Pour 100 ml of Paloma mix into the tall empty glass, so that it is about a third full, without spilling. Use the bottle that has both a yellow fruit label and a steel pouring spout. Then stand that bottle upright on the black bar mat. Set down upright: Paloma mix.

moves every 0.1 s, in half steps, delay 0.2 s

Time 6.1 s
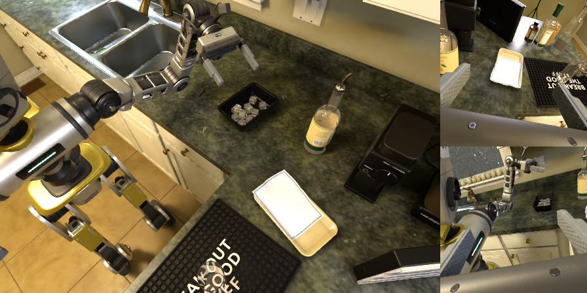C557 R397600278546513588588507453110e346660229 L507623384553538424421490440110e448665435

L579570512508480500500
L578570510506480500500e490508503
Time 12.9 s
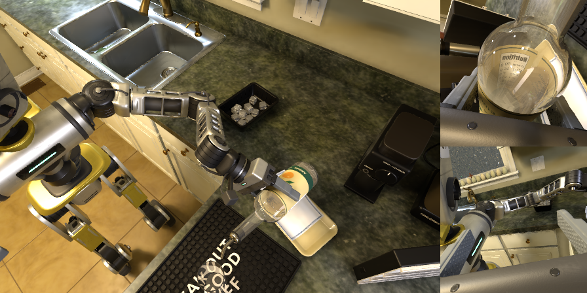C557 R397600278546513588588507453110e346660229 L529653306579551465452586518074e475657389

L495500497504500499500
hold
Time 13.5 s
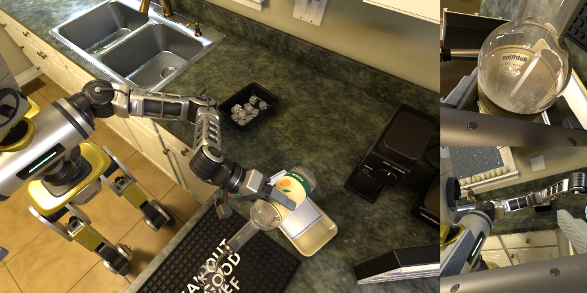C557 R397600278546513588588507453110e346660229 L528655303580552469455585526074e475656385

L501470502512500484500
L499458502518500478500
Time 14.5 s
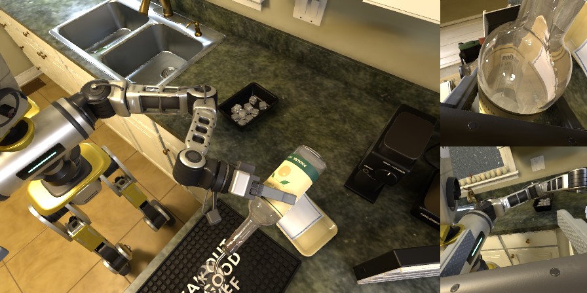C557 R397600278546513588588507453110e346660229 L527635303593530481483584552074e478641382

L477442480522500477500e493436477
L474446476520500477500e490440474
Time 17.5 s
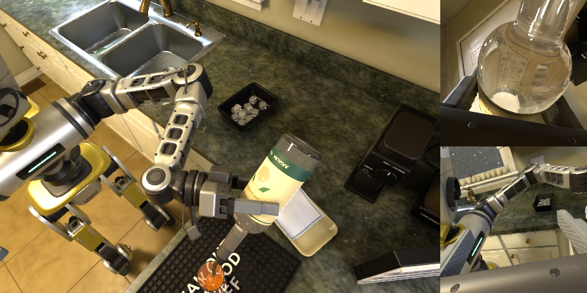C557 R397600278546513588588507453110e345660229 L518615294599502486509565575074e475617373

hold
hold
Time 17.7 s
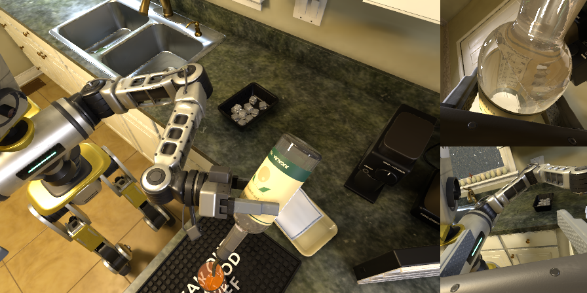C557 R397600278546513588588507453110e345660229 L518615294599502486509565575074e475617373

hold
hold
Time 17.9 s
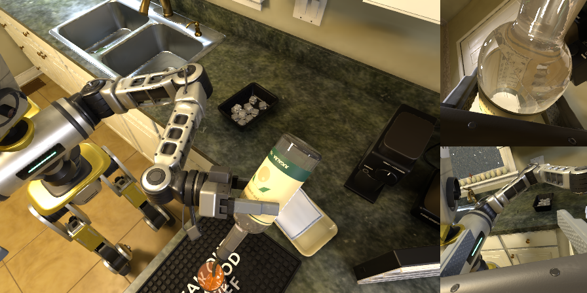C557 R397600278546513588588507453110e345660229 L518615294599502486509565575074e475617373

hold
hold
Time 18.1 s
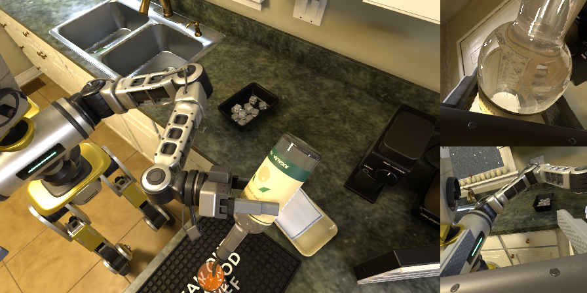C557 R397600278546513588588507453110e345660229 L518615294599502486509565575074e475617373

hold
hold
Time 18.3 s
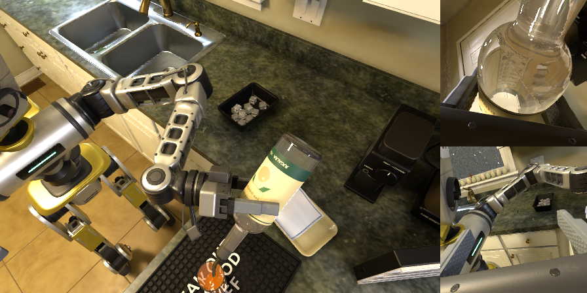C557 R397600278546513588588507453110e345660229 L518615294599502486509565575074e475617373

hold
hold
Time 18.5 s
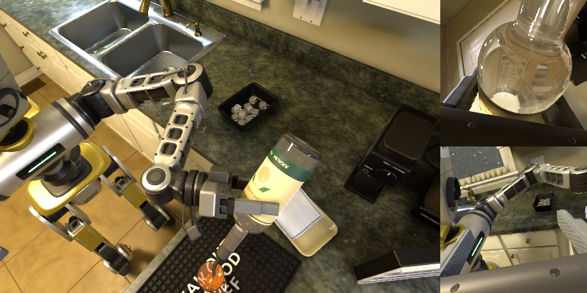C557 R397600278546513588588507453110e345660229 L518615294599502486509565575074e475617373

hold
hold
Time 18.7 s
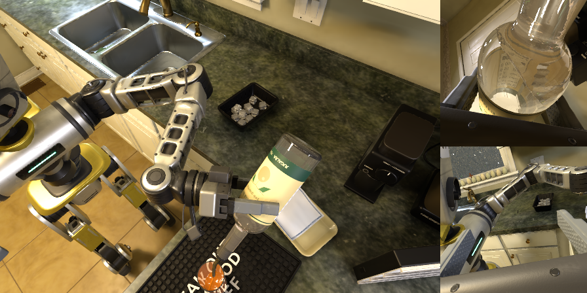C557 R397600278546513588588507453110e345660229 L518615294599502486509565575074e475617373

hold
hold
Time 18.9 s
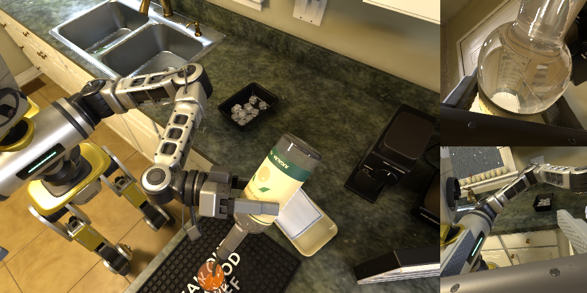C557 R397600278546513588588507453110e345660229 L518615294599502486509565575074e475617373

hold
hold
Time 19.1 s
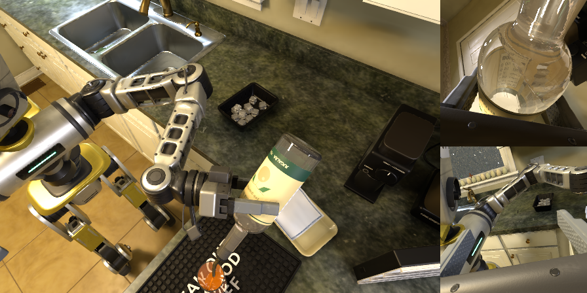C557 R397600278546513588588507453110e345660229 L518615294599502486509565575074e475617373

hold
hold
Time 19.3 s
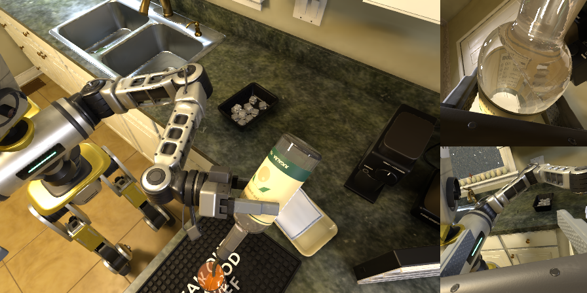C557 R397600278546513588588507453110e345660229 L518615294599502486509565575074e475617373

hold
hold
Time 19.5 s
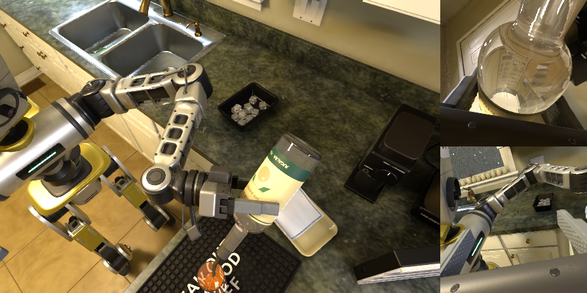C557 R397600278546513588588507453110e345660229 L518615294599502486509565575074e475617373

hold
hold
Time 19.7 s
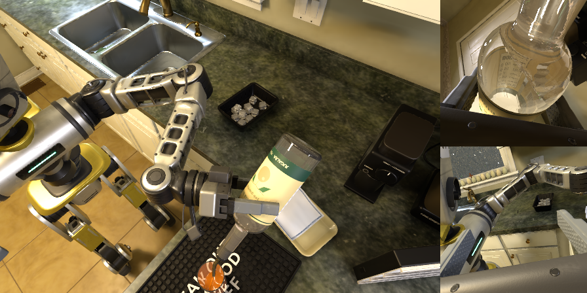C557 R397600278546513588588507453110e345660229 L518615294599502486509565575074e475617373

hold
hold
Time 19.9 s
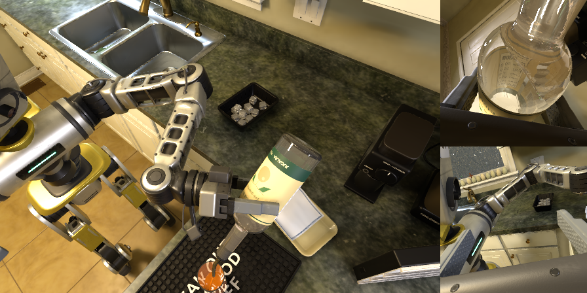C557 R397600278546513588588507453110e345660229 L518615294599502486509565575074e475617373

hold
hold
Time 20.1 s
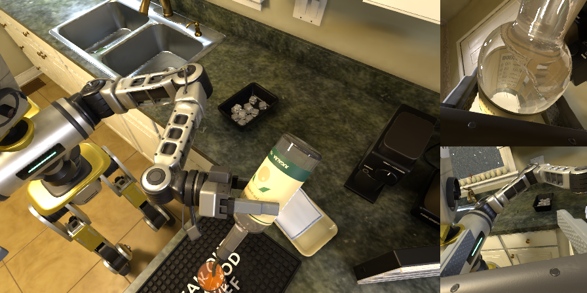C557 R397600278546513588588507453110e345660229 L518615294599502486509565575074e475617373

hold
hold
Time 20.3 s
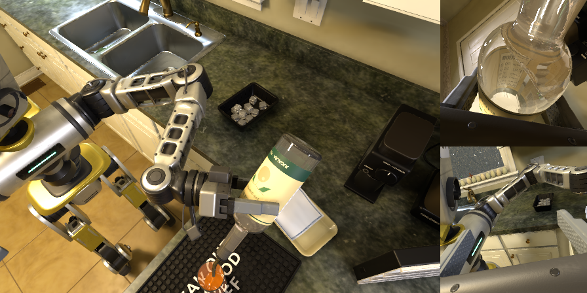C557 R397600278546513588588507453110e345660229 L518615294599502486509565575074e475617373

hold
hold
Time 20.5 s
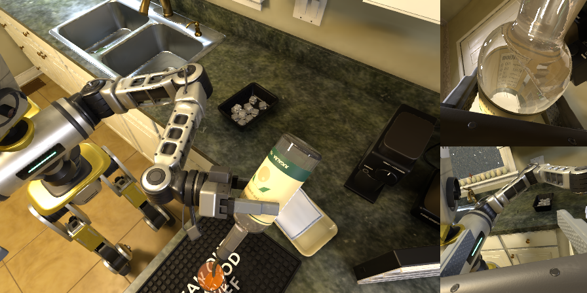C557 R397600278546513588588507453110e345660229 L518615294599502486509565575074e475617373

hold
hold
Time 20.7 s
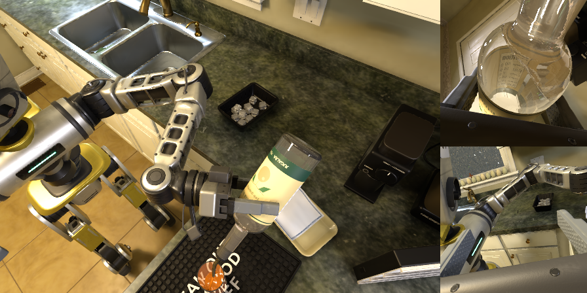C557 R397600278546513588588507453110e345660229 L518615294599502486509565575074e475617373

hold
hold
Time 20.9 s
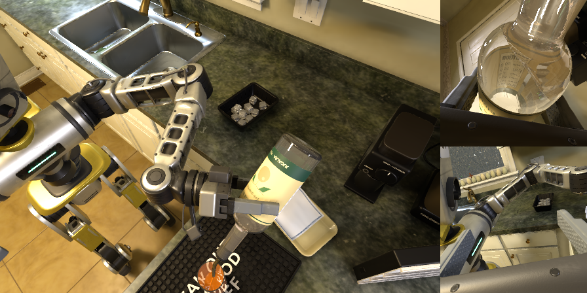C557 R397600278546513588588507453110e345660229 L518615294599502486509565575074e475617373

hold
hold
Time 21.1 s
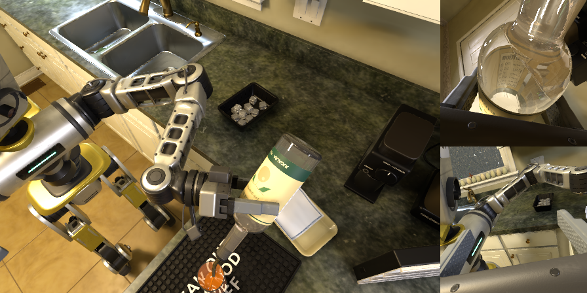C557 R397600278546513588588507453110e345660229 L518615294599502486509565575074e475617373

hold
hold
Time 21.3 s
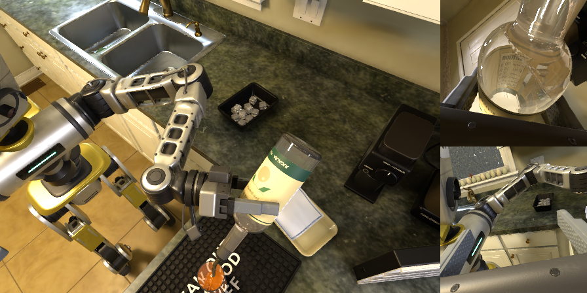C557 R397600278546513588588507453110e345660229 L518615294599502486509565575074e475617373

hold
hold
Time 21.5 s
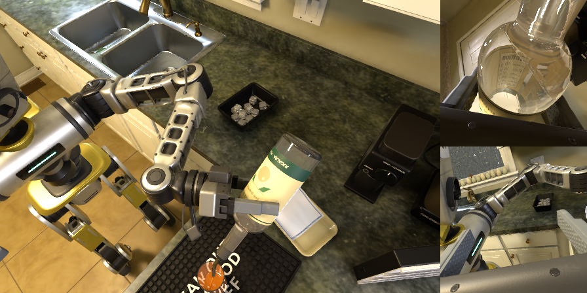C557 R397600278546513588588507453110e345660229 L518615294599502486509565575074e475617373

hold
hold
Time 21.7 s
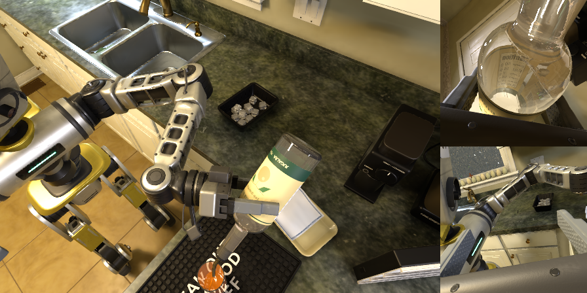C557 R397600278546513588588507453110e345660229 L518615294599502486509565575074e475617373

hold
hold
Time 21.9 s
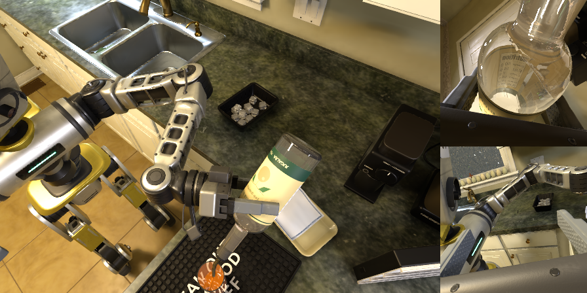C557 R397600278546513588588507453110e345660229 L518615294599502486509565575074e475617373

hold
hold
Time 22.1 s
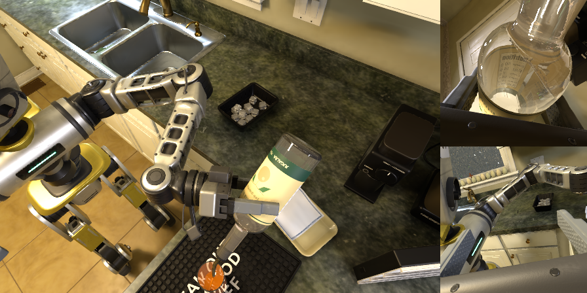C557 R397600278546513588588507453110e345660229 L518615294599502486509565575074e475617373

hold
hold
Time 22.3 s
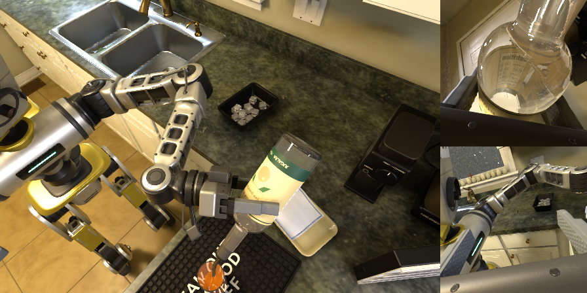C557 R397600278546513588588507453110e345660229 L518615294599502486509565575074e475617373

hold
hold
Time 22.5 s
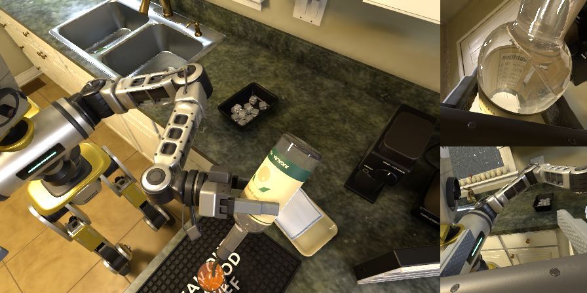C557 R397600278546513588588507453110e345660229 L518615294599502486509565575074e475617373

hold
hold
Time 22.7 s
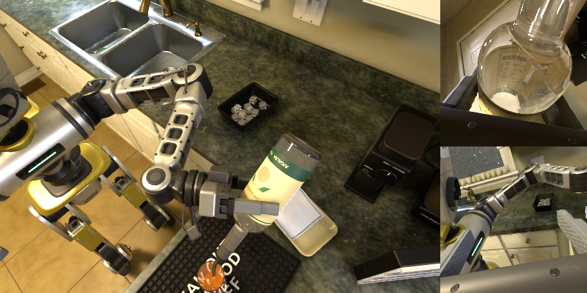C557 R397600278546513588588507453110e345660229 L518615294599502486509565575074e475617373

hold
hold
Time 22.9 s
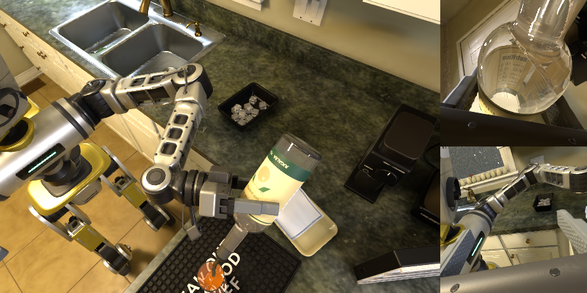C557 R397600278546513588588507453110e345660229 L518615294599502486509565575074e475617373

hold
hold
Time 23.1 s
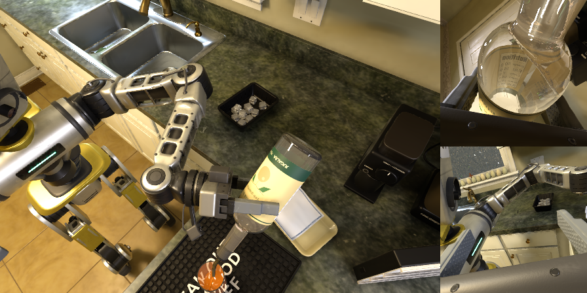C557 R397600278546513588588507453110e345660229 L518615294599502486509565575074e475617373

L512518511492500509500e500494513
L523538522483500520500e500490527
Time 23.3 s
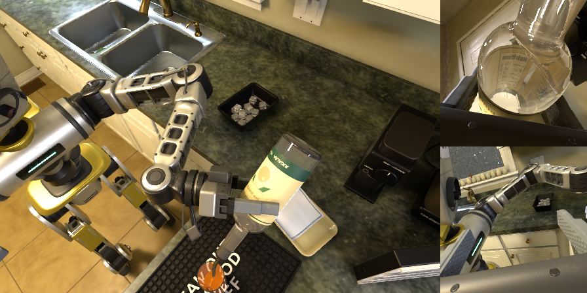C557 R397600278546513588588507453110e345660229 L518615294599502486509565575074e475617373

L530550531476500526500e503496537
L526554530474500526500e506512534
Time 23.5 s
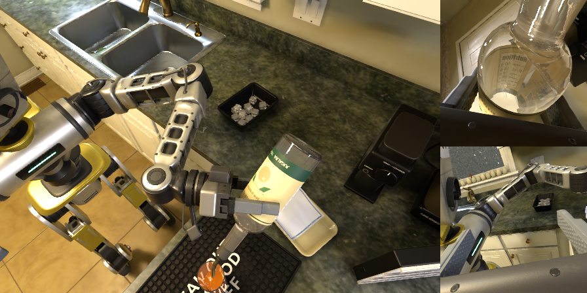C557 R397600278546513588588507453110e346660229 L518616295599505486507567574074e475616374

L522558525474500526500e508526535
L519558522474500526500e507528531
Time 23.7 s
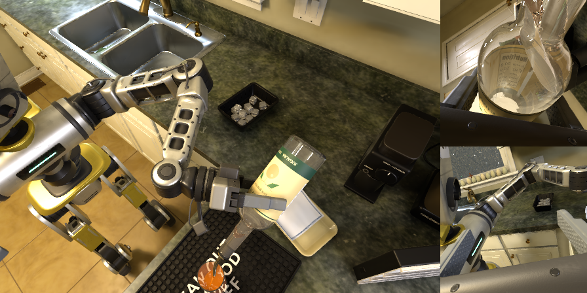C557 R397600278546513588588507453110e346660229 L522622298598513485500574568074e475616378

L516556518474500526500
L512558513474500526500
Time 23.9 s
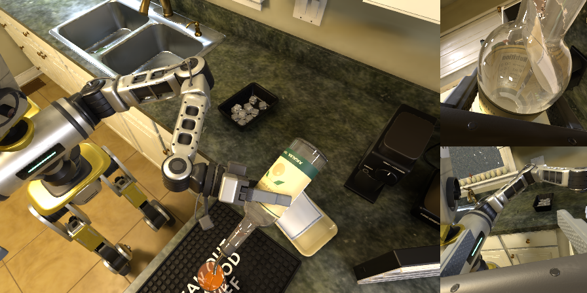C557 R397600278546513588588507453110e345660229 L524629300596522484492580560074e476619382

L507558508474500526500
L503556503476500526500
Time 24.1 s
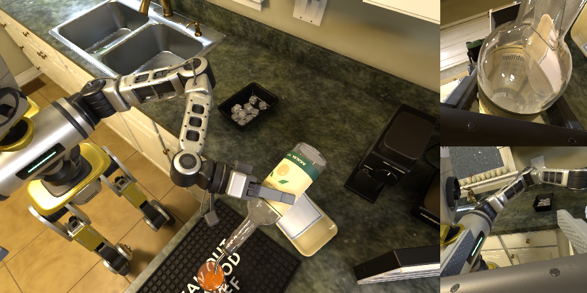C557 R397600278546513588588507453110e345660229 L526633302594528482486583554074e476622385

L498544499476500526500
L492530494474500526500
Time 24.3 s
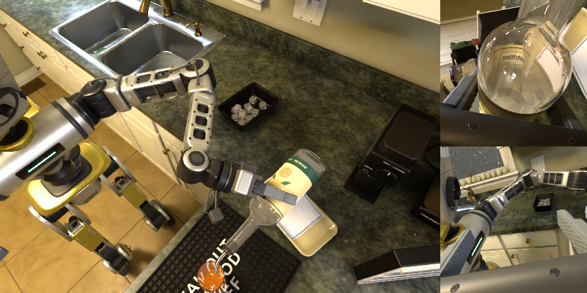C557 R397600278546513588588507453110e345660229 L528642303590538478475586544074e477625388

L485514490474500524500
L480504487474500524500
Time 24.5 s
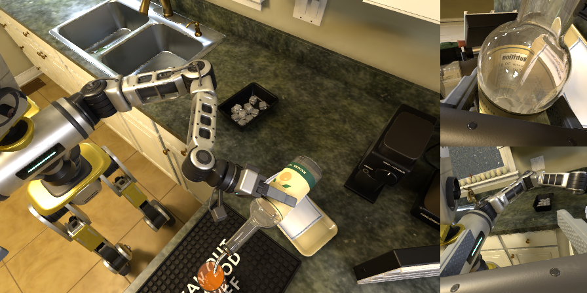C557 R397600278546513588588507453110e345660229 L528647303586544474466587536074e477627390

L478500483474500524500
L478504482474500526500
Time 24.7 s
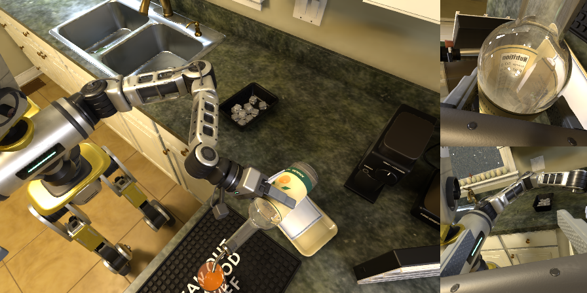C557 R397600278546513588588507453110e345660229 L526650302581550469457586527074e477629391

L476506482476500526500
L476504482474500524500
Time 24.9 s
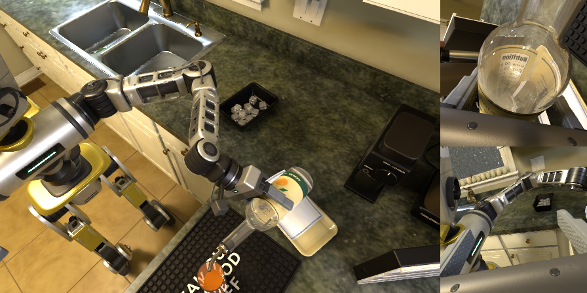C557 R397600278546513588588507453110e345660229 L524650301576554464448584518074e477629392

L476506482474498524500
L476508482474498524500
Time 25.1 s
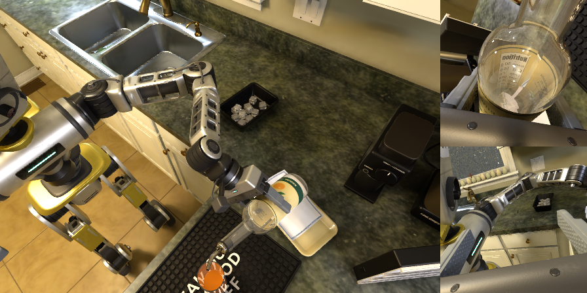C557 R397600278546513588588507453110e345660229 L522651299570559459440579510074e477630392

L475508480474500524500
L476508482474500526500
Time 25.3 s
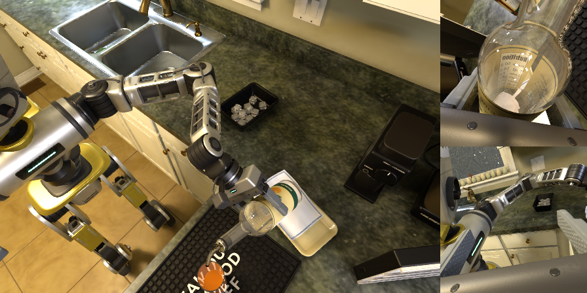C557 R397600278546513588588507453110e345660229 L519652297564561453432573502074e477632393

L478508483474500526500
L480508483474500524500
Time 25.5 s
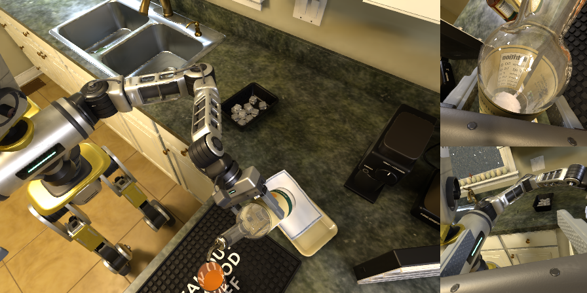C557 R397600278546513588588507453110e345660229 L516653294558562447425566495074e477633394

L480510483474500524500
L479510485474500526500
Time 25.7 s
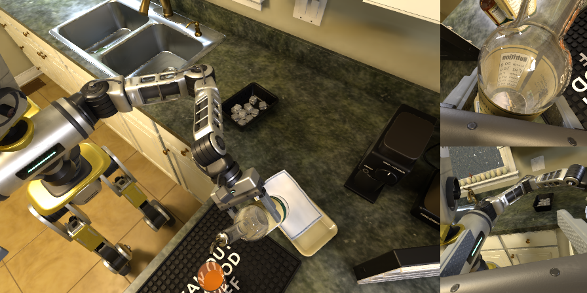C557 R397600278546513588588507453110e345660229 L514654292552562441419557489074e477635395

L481508487474498526500
L484508488474498526500
